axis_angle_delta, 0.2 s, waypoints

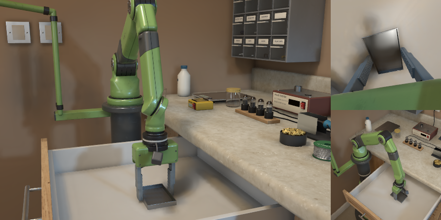R 400 -19 771, 0 0 -100, 0 -100 0, 74. Camera 1179 -273 1172, -92 33 -21, 34 94 0

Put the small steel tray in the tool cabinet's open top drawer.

position: 0.0 0.0 -0.1; rotation: -0.17 -0.94 -0.30 0.1; gripper: 8.7
